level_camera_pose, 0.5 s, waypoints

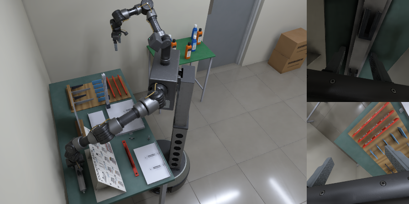R -267 1172 1804, 0 100 0, -13 0 -99, 110. L -488 1557 888, -9 98 20, -92 0 -40, 52. Base. Camera 2428, 2 72 70, 100 -3 0
R433793701500600500487500401110 L378889472491598520408500460052 B500500500

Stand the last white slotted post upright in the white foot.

L378891472492598519408500461012 B500500499
